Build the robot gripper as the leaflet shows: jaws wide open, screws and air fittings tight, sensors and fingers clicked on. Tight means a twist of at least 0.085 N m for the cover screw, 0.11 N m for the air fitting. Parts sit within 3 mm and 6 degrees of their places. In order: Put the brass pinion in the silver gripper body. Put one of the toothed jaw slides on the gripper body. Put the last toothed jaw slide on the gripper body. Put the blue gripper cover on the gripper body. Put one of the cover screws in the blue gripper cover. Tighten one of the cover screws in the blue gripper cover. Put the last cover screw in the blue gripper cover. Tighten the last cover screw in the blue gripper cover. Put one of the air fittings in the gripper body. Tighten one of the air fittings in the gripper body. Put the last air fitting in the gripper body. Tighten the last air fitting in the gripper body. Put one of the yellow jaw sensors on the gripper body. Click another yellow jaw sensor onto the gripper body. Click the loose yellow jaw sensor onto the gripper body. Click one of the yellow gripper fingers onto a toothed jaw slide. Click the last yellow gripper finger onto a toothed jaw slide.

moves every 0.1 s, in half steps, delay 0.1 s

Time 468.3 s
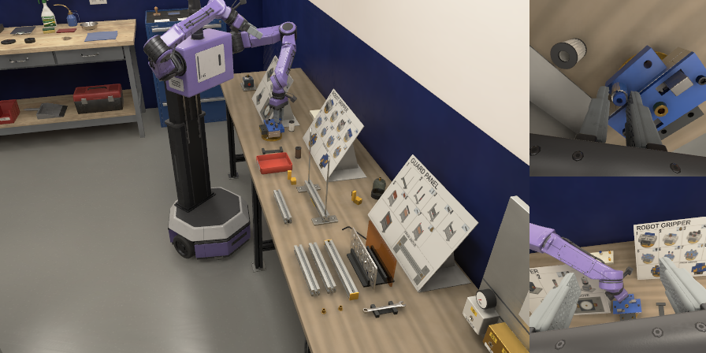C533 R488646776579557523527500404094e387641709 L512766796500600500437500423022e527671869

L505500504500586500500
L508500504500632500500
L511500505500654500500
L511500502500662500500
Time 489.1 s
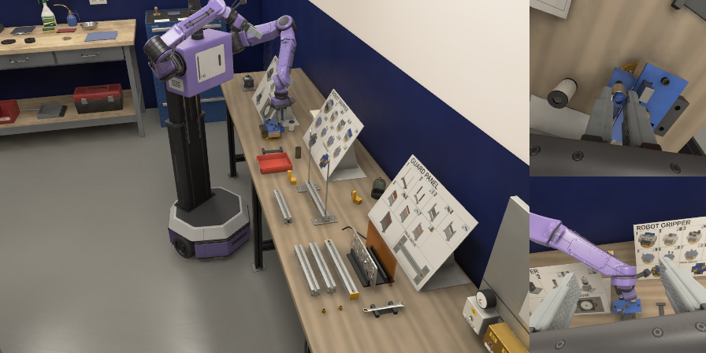C533 R488646776579557523527500404094e388641709 L515761785500600500410500457016e524659854

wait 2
L500502500
L500504500
L498506501
L498508501
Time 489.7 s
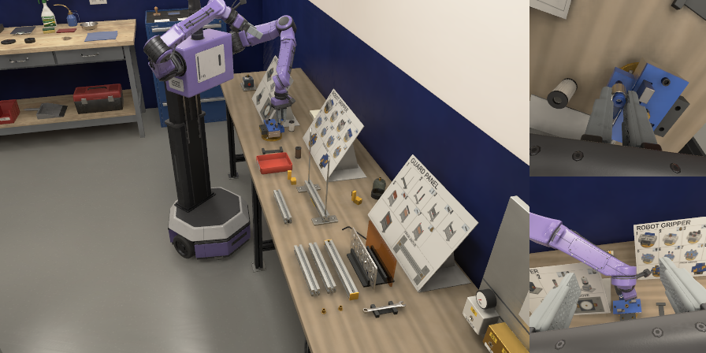C533 R488646776579557523527500404094e388641709 L515762785500600500410500457016e524659854

L500510500
L500510500
L500510500
L500512500
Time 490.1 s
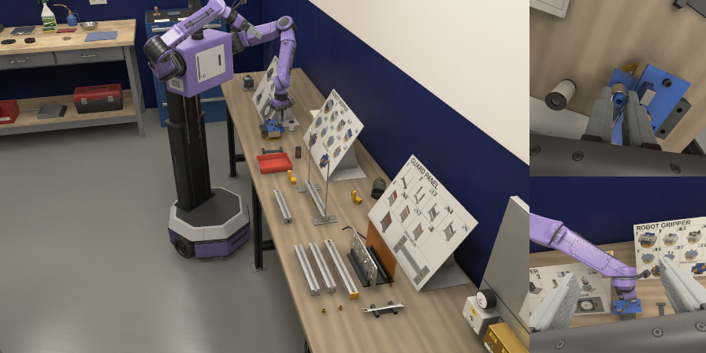C533 R488646776579557523527500404094e388641709 L515763785500600500410500457016e524660854

L500512500
L500512500
L500512500
hold
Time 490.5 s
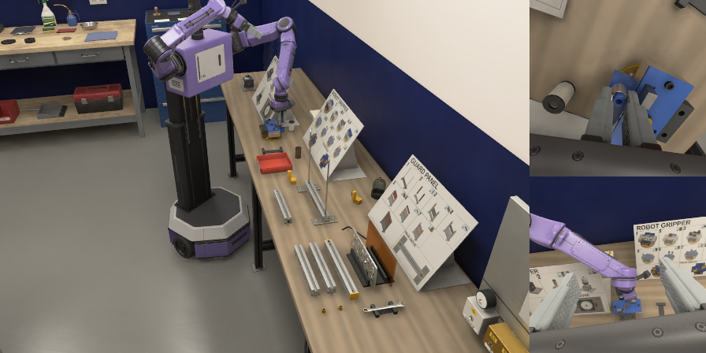C533 R488646776579557523527500404094e388641709 L515765785500600500410500457016e524661853

hold
hold
hold
L503502501500548500500
L506502501500598500500
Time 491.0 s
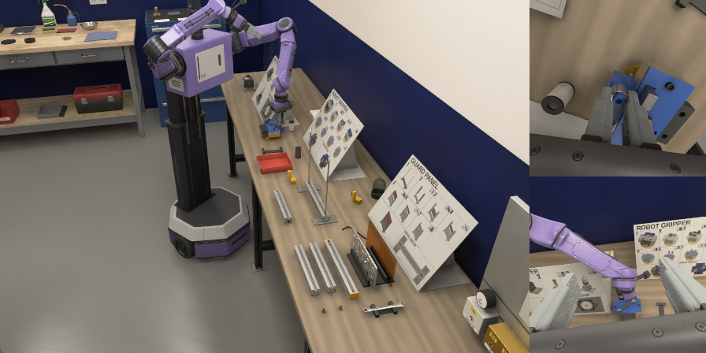C533 R488646776579557523527500404094e388641709 L515765785500600500409500458016e524662853

L507502500500640500500
L507502500500656500500
L508502497500662500500
L507502496500666500500
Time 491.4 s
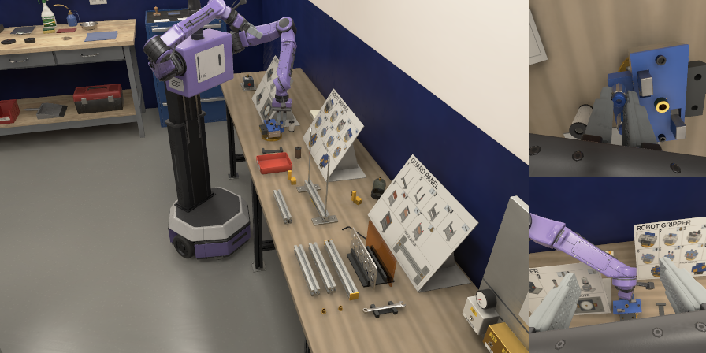C533 R488646776579557523527500404094e388641709 L516765785500600500403500525016e524661853

L506502494500666500500
L503500493500666500500
L503502493500666500500
L500502493500666500500
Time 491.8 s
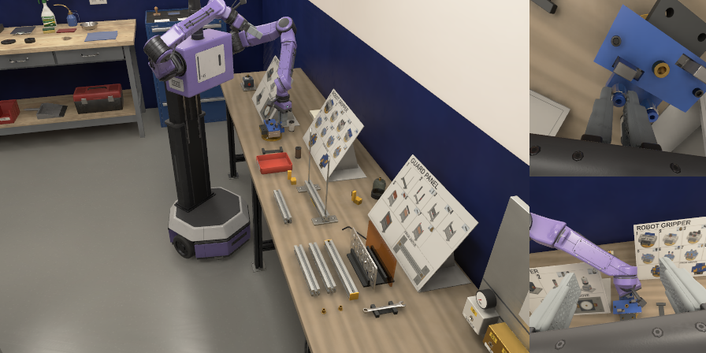C533 R488646776579557523527500404094e388641709 L517765785500600500457500590016e524661852

L498502494500666500500
L497502492500664500500
L496502493500664500500
L494502494500656500500
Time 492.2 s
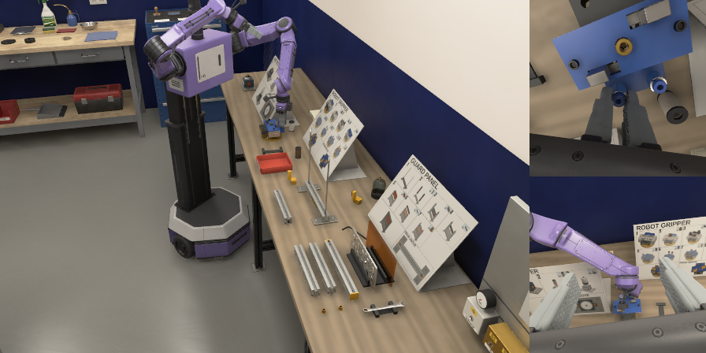C533 R488646776579557523527500404094e387641709 L517765783500600500542500591016e523660851

L495500496500618500500
L497502499500562500510
L501500502500482500507e499496498
L503500505500414500500
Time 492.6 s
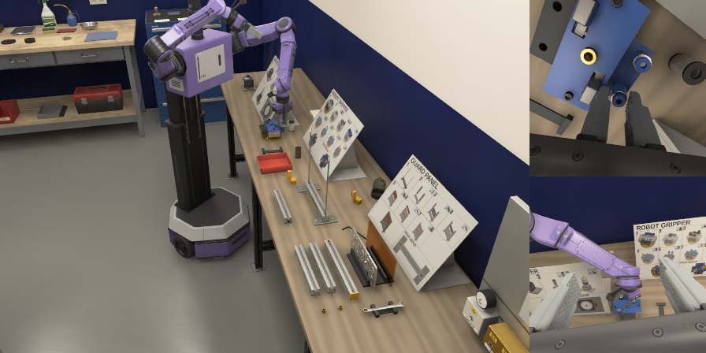C533 R488646776579557523527500404094e387641709 L516766783500600500585500553026e523660850

L503500505500368500500
L504500507500346500500
L502500506500338500500
L500500507500336500500
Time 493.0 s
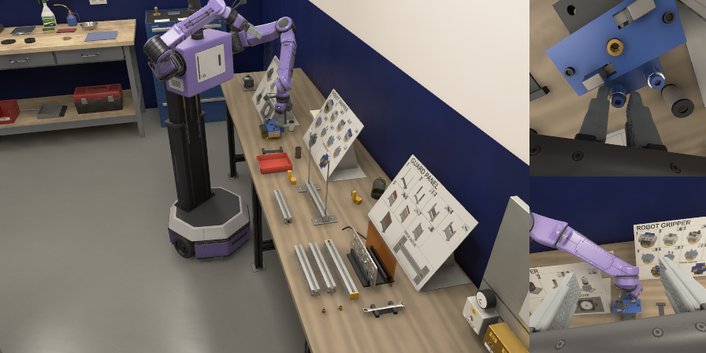C533 R488646776579557523527500404094e387641709 L517766783500600500536500593023e523660850

L498500508500336500500
L497500509500336500500e501500504
L496498508500336500500
L496498505500334500500
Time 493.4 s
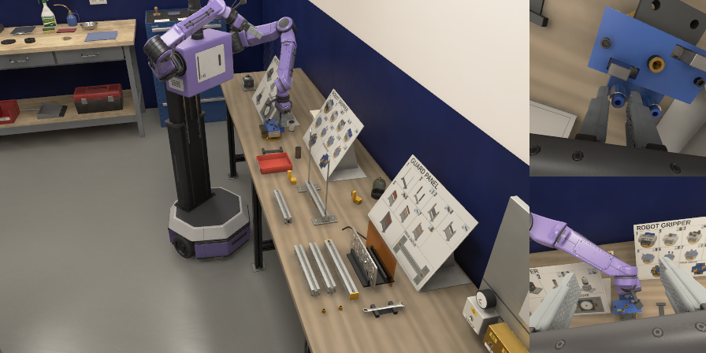C533 R488646776579557523527500404094e387641709 L517766785500600500451500587023e524661852

L493498504500334500500
L492500503500334500500
L492500503500334500500
L493500500500344500500
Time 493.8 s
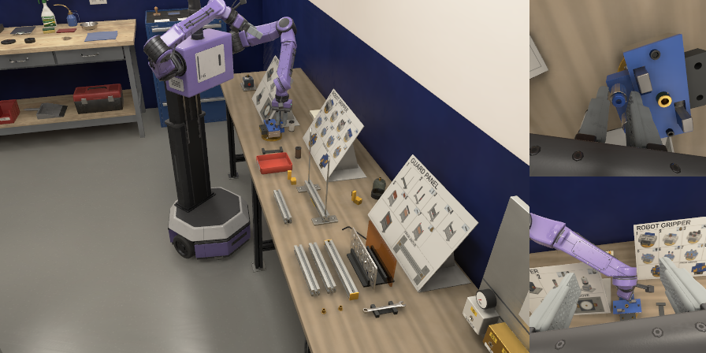C533 R488646776579557523527500404094e387641709 L516765785500600500402500518023e524661853

L494500499500384500500
L497500499500440500476
L500500500500518500500
L504500502500586500500
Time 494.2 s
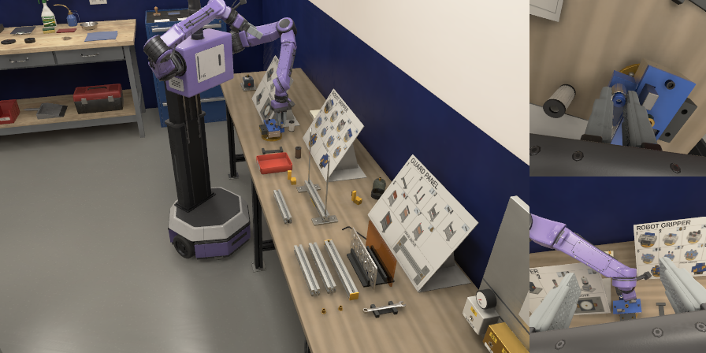C533 R488646776579557523527500404094e387641709 L515765785500600500408500462016e524662853

L506500501500632500500
L507500500500654500500
L508500497500662500500
L507500496500664500500
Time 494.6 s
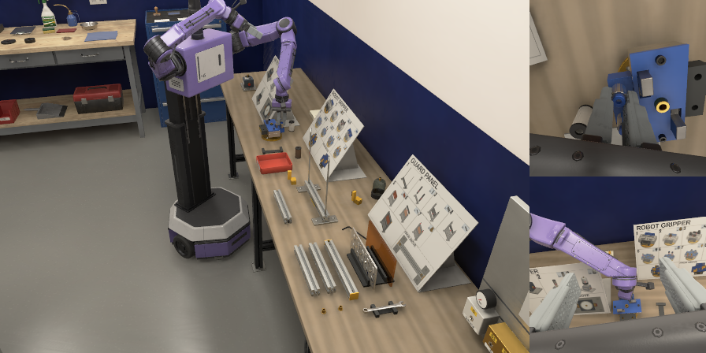C533 R488646776579557523527500404094e387641709 L516765785500600500401500515016e524661853

L506500494500664500500
L506500494500664500500
L503500493500664500500
L502500492500666500500
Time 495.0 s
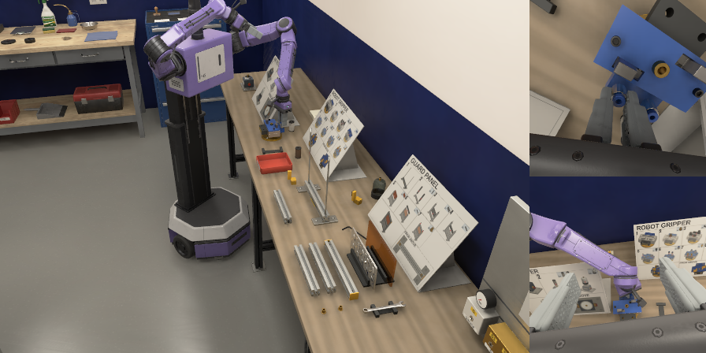C533 R488646776579557523527500404094e387641709 L517765785500600500447500585016e524661852

L500500493500666500500
L497500492500666500500
L496500493500664500500e494494484
L494500494500656500500
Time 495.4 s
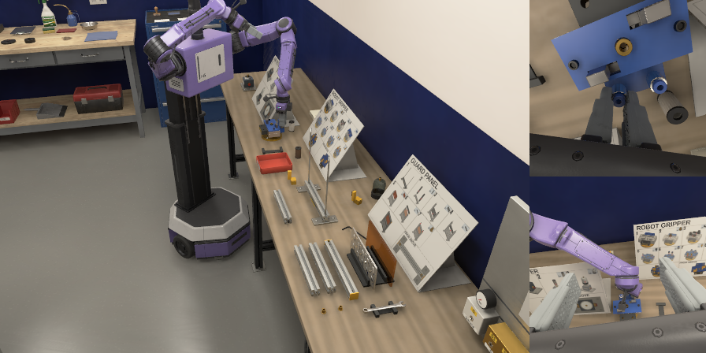C533 R488646776579557523527500404094e387641709 L517765783500600500542500591016e524661851

L495500496500616500500
L497500499500562500510
L501500502500482500507
L502500503500414500500
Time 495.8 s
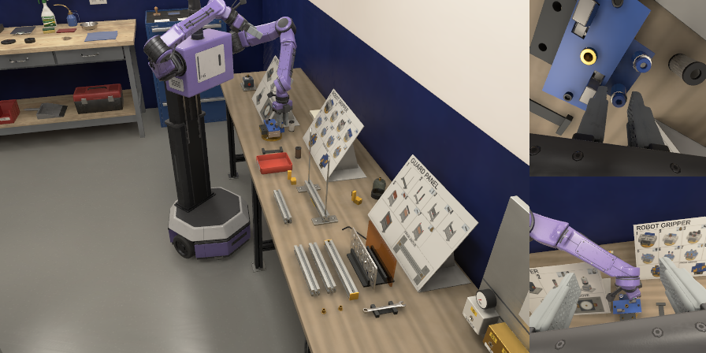C533 R488646776579557523527500404094e387641709 L516766783500600500585500553026e523660849

L503500505500368500500
L504500507500346500500
L503500508500338500500
L501500509500336500500
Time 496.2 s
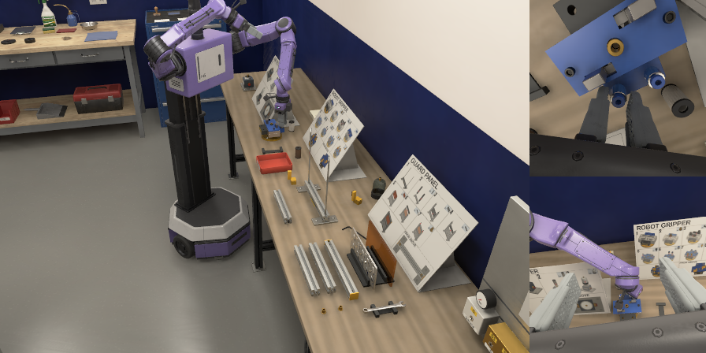C533 R488646776579557523527500404094e387641709 L517766783500600500536500593023e523660850

L498500508500336500500e501498504
L498500508500336500500
L496498508500336500500
L494498506500334500500
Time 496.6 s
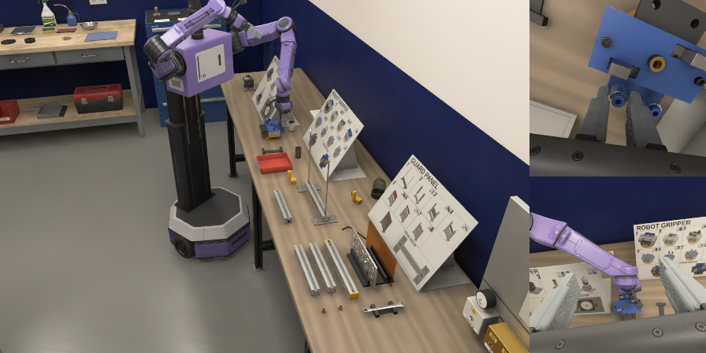C533 R488646776579557523527500404094e387641709 L517766785500600500461500592023e524660851

L493500504500334500500
L492500503500334500500
L491500501500336500500
L493500500500344500500
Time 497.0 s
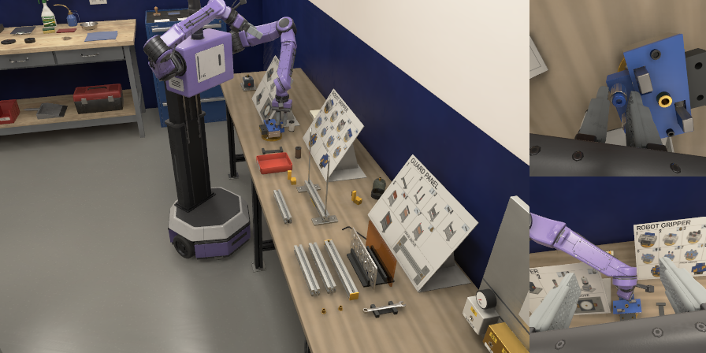C533 R488646776579557523527500404094e387641709 L516766785500600500402500518023e524661853

L494500499500384500500
L497500499500438500477
L500500500500518500500
L504500502500586500500
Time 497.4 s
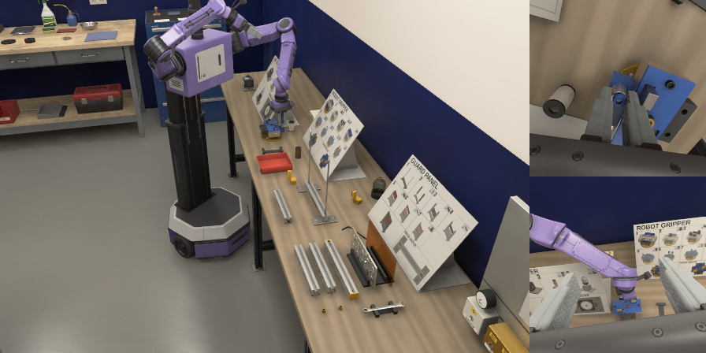C533 R488646776579557523527500404094e387641709 L515766785500600500408500461017e524662853

L506500501500632500500
L507500500500654500500
L508500497500662500500
L508500497500664500500
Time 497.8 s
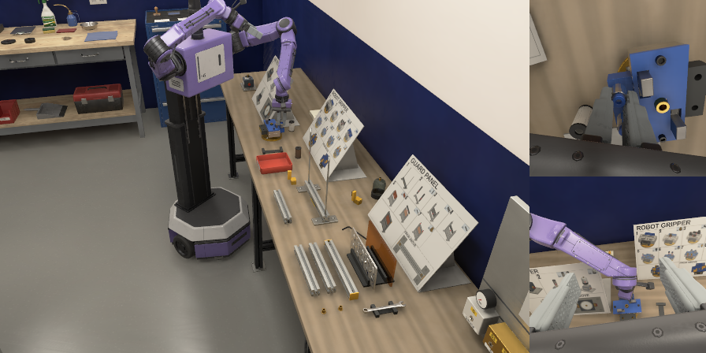C533 R488646776579557523527500404094e387641709 L516766785500600500401500515016e524661853

L507500496500664500500
L506500494500664500500
L503500493500664500500
L502500492500666500500
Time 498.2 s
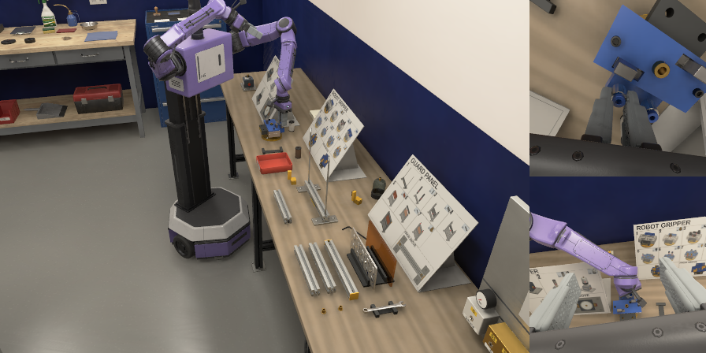C533 R488646776579557523527500404094e387641709 L517766784500600500457500590016e524661852

L500500493500666500500
L497500492500666500500
L496500493500666500500
L494500494500656500500e495492489
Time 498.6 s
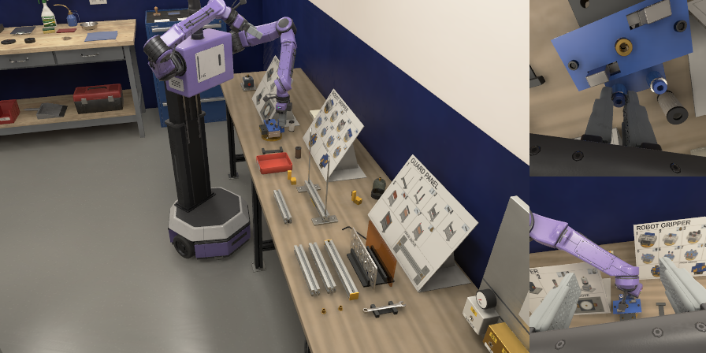C533 R488646776579557523527500404094e387641709 L517766783500600500542500591016e524660850

L495500496500616500500
L497500499500568500500
hold
L500500500
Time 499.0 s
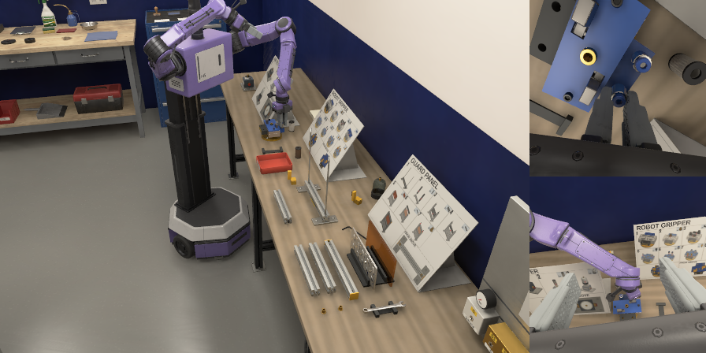C533 R488646776579557523527500404094e387641709 L516766783500600500586500551016e523660849

hold
hold
L501500502500452500510
L503500505500404500507
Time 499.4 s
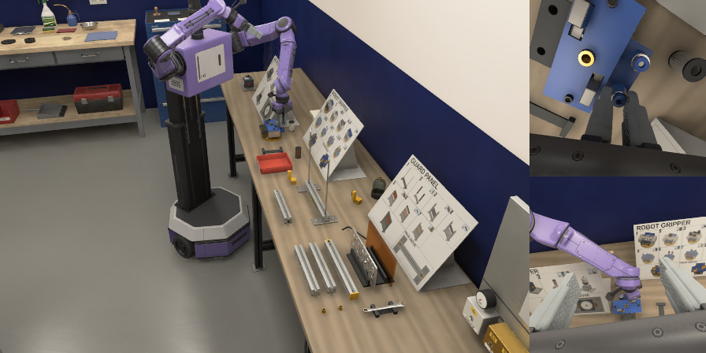C533 R488646776579557523527500404094e387641709 L516766783500600500587500550016e523660849

L504500507500362500500
L504500507500344500500
L503500508500338500500
L500500507500336500500
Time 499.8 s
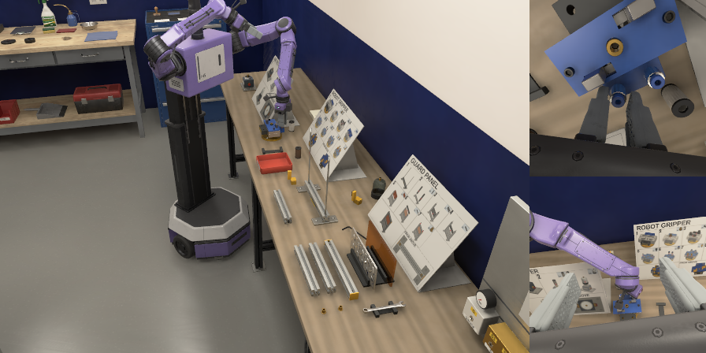C533 R488646776579557523527500404094e387641709 L517766783500600500536500593023e523660850

L498500508500336500500e501498509
L497500507500336500500
L496498508500334500500
L494498506500334500500
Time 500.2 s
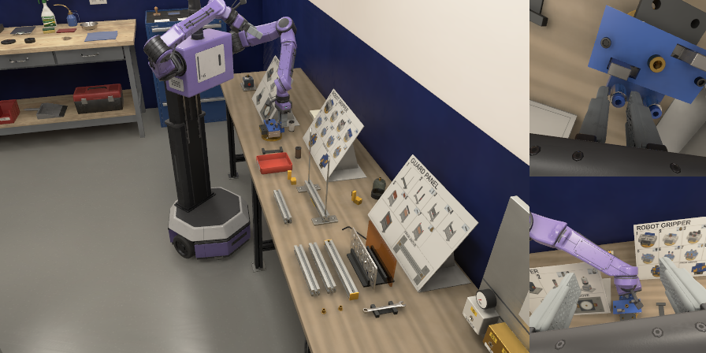C533 R488646776579557523527500404094e387641709 L517766785500600500452500587023e524660851

L493498504500334500500
L493500504500334500500
L492500503500336500500
L491500501500344500500
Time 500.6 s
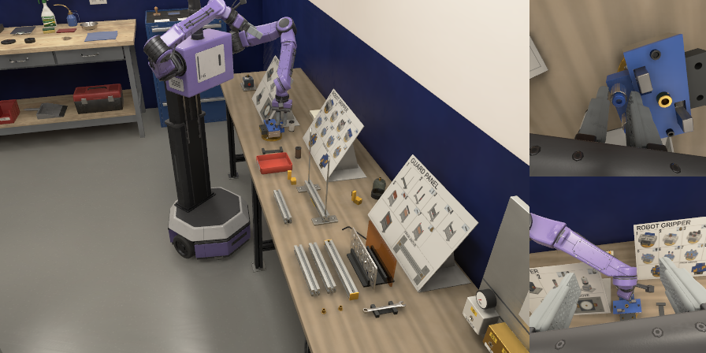C533 R488646776579557523527500404094e387641709 L516766785500600500402500518023e524661853

L494500499500384500500
L496500498500438500476
L502500499500518500500
L504500499500586500500
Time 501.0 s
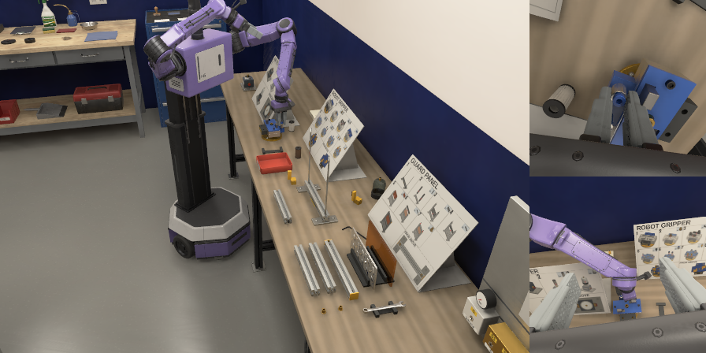C533 R488646776579557523527500404094e387641709 L515766785499600500408499461017e524662853

L507500500500632500500
L507500500500654500500
L508500497500662500500
L507500496500664500500
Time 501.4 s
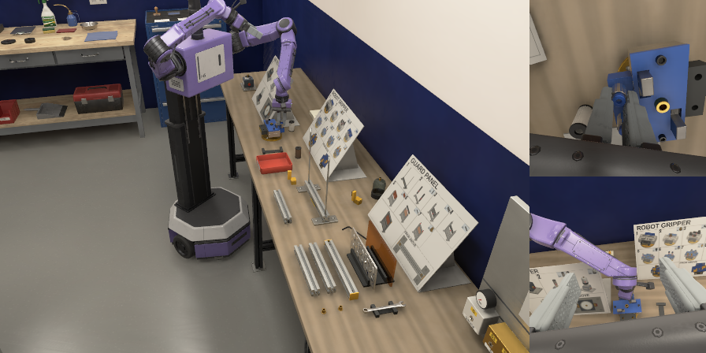C533 R488646776579557523527500404094e388641709 L516766785500600500403500525016e524662853

L506500494500664500500e495490489
L504500492500664500500e496492491
L503500493500666500500e495492489
L500500493500666500500
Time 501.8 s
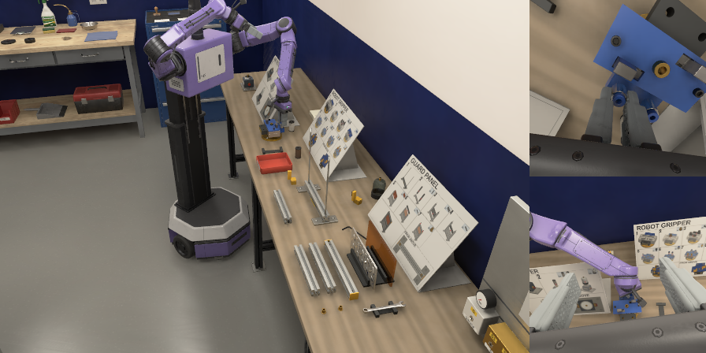C533 R488646776579557523527500404094e388641709 L517766785500600500457500590016e524660851

L499500491500666500500
L497500492500664500500
L496500493500664500500
L494500494500656500500
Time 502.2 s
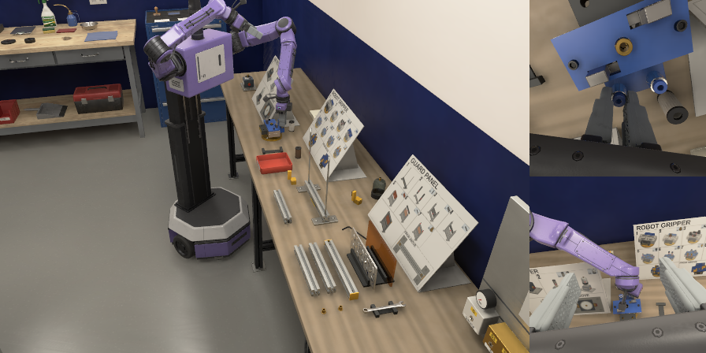C533 R488646776579557523527500404094e388641709 L517766783500600500542500591016e523660850

L495500496500616500500
L497500499500562500510
L499500503500482500507
L502500503500416500500
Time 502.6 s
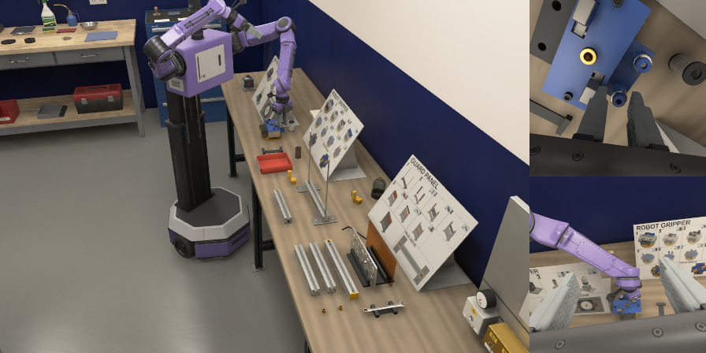C533 R488646776579557523527500404094e388641709 L516766783501600500585500553026e523660849

L503500505500368500500
L504500507500346500500e502500506
L503500508500338500500e502498506
L501500509500336500500e502498506
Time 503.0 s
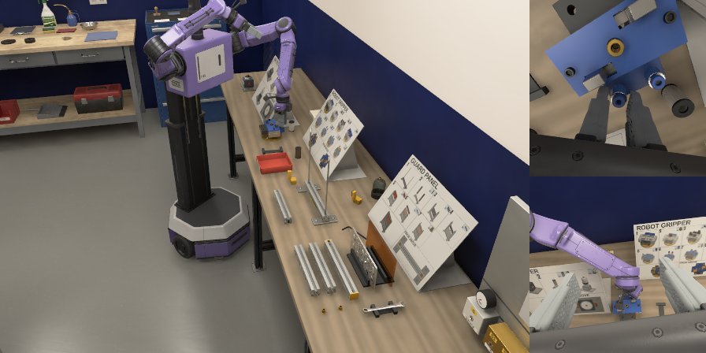C533 R488646776579557523527500404094e388641709 L517766783500600500536500593023e523660850

L498500508500336500500e502500506
L498500508500336500500
L496500508500334500500
L494500506500334500500
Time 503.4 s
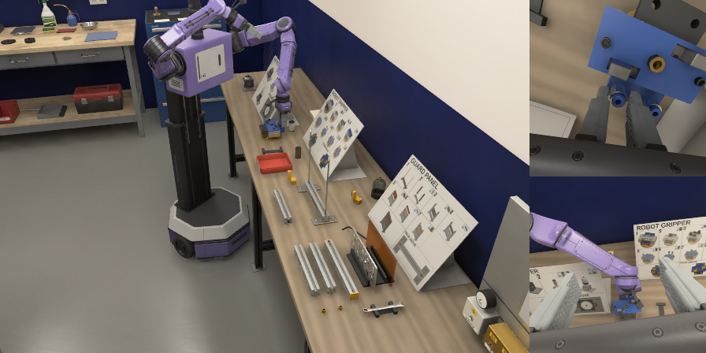C533 R488646776579557523527500404094e387641709 L517766785500600501451500587023e523660851

L493500504500334500500
L492500503499336498500
L491500501499336498500
L493500500500344500500
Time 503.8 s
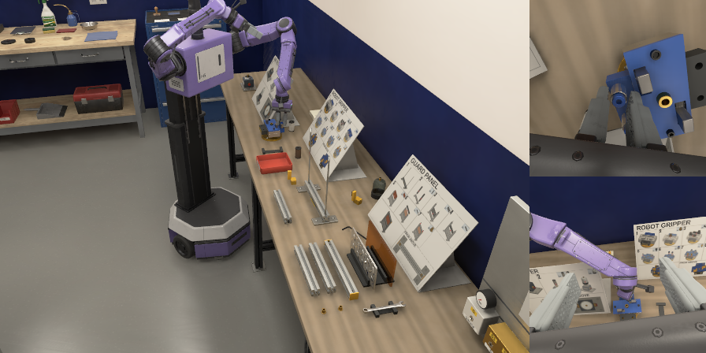C533 R488646776579557523527500404094e387641709 L516766785500600500404500529023e524661852

L494500499500384500500
L497498499500438500477
L500500500500518500500
L504500502500586500500
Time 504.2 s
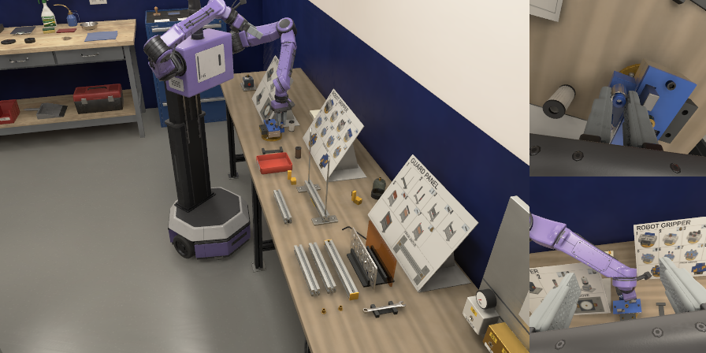C533 R488646776579557523527500404094e387641709 L515766785500600500407500462018e524662853

L506500501500632500500
L507500500500654500500
L508500497500662500500
L508500497500664500500
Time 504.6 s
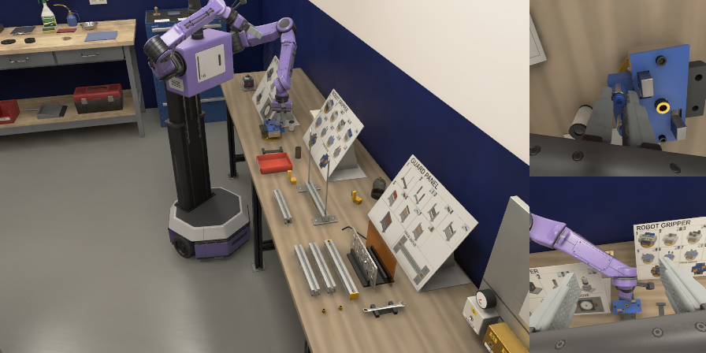C533 R488646776579557523527500404094e387641709 L516766785500600500403500525016e524661853

L507500496500664500500
L506500494500664500500
L503500493500664500500
L502500492500666500500
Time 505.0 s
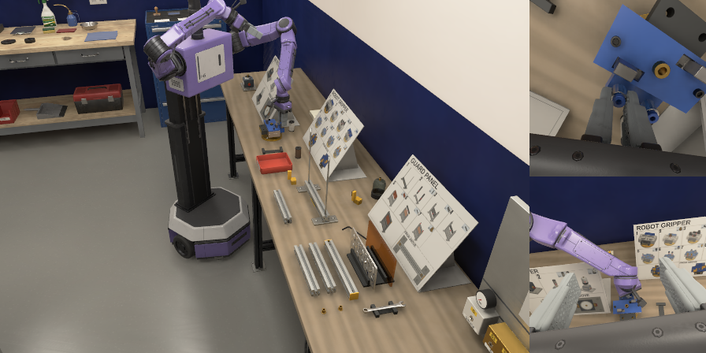C533 R488646776579557523527500404094e387641709 L517766784500600500457500590016e524661852

L500500493500666500500e494494484
L497500492500666500500
L496500493500664500500
L494500494500656500500
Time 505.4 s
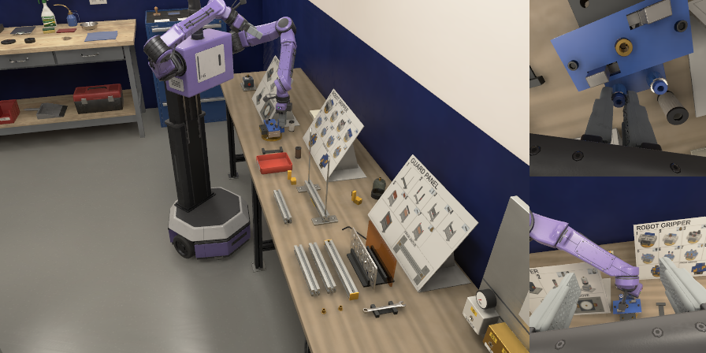C533 R488646776579557523527500404094e387641709 L517766783500600500532500595016e523660850

L495500496500616500500
L497500499500570500500
hold
hold
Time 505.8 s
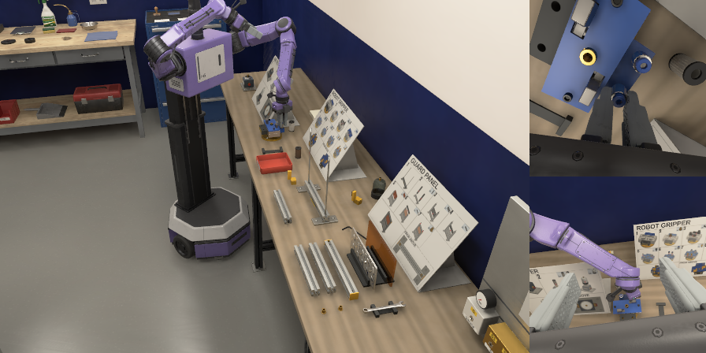C533 R488646776579557523527500404094e387641709 L516766783500600500586500551016e523660849

hold
hold
L501500502500452500510
L503500505500402500507
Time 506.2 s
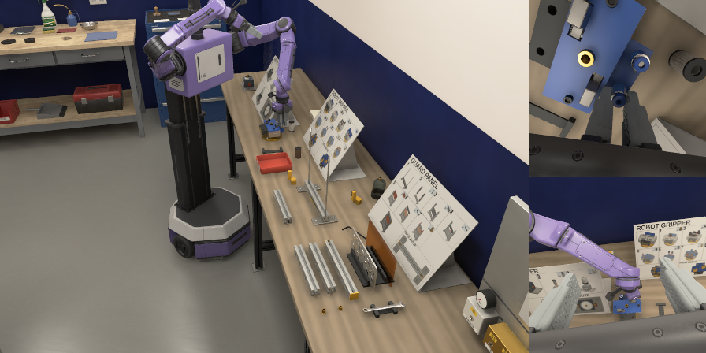C533 R488646776579557523527500404094e387641709 L516766783500600500587500549016e523660849

L504500507500360500500
L504500507500344500500
L502500506500338500500e501498504
L500498507500336500500
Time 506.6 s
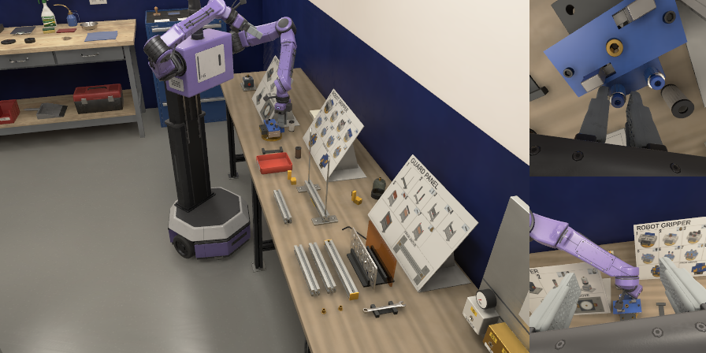C533 R488646776579557523527500404094e387641709 L517766783500600500545500589023e523660850

L498498508500336500500
L498500508500336500500
L496500508500336500500
L494500506500334500500
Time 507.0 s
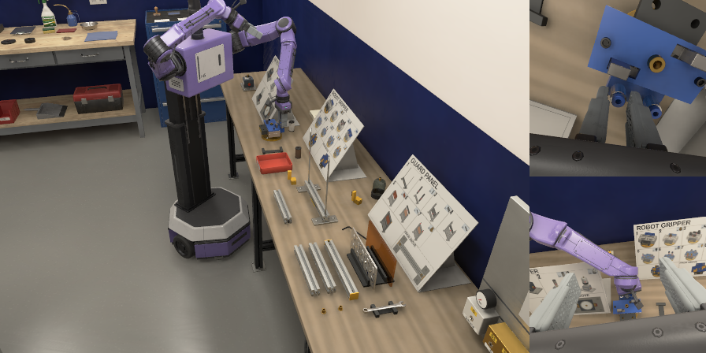C533 R488646776579557523527500404094e387641709 L517766785500600500461500592023e523660851

L493500504500334500500
L492500503500334500500
L491500501500334500500
L493500500500344500500
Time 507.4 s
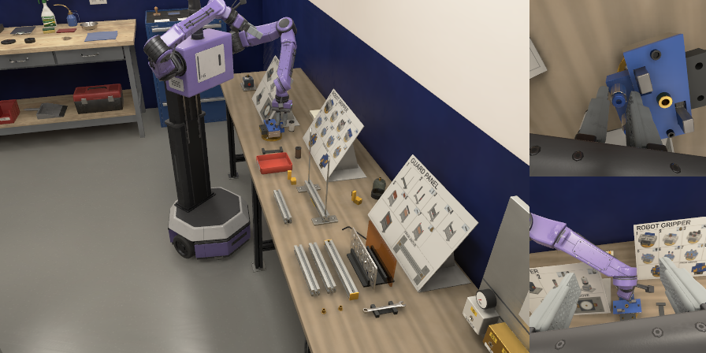C533 R488646776579557523527500404094e387641709 L516766785499600500402499518023e524661852

L494500499500384500500
L497500499500440500476
L500500500500518500500
L504500502500586500500e496490493
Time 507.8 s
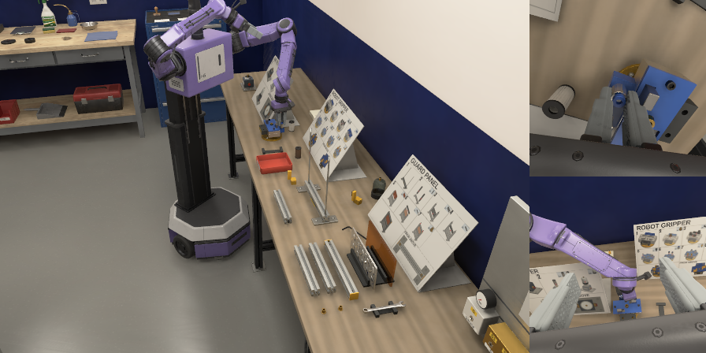C533 R488646776579557523527500404094e387641709 L515766785499600500408499462017e524662853

L506500501500632500500
L507500500500654500500
L508500497500662500500
L507500496500664500500
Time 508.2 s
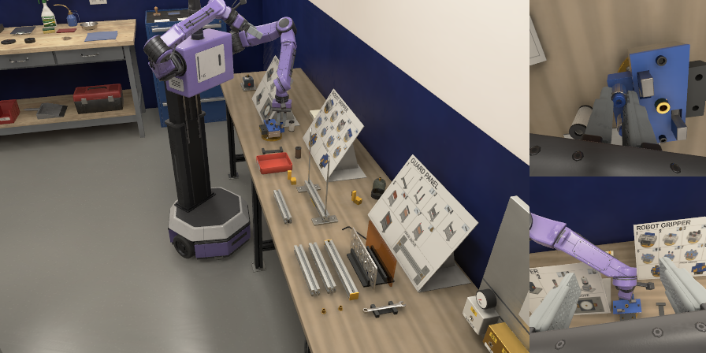C533 R488646776579557523527500404094e387641709 L516766785500600500403500525016e524661852

L507500496500664500500
L506500494500664500500
L503500493500664500500
L502500492500666500500
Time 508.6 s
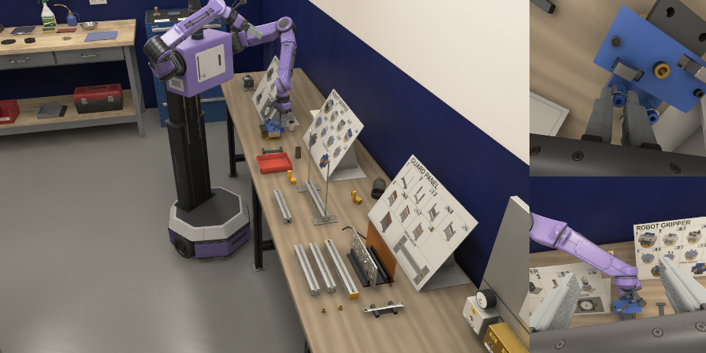C533 R488646776579557523527500404094e387641709 L517766785500600500447500585016e524660851

L500500493500666500500
L497500492500666500500
L496500493500664500500
L494500494501656502500
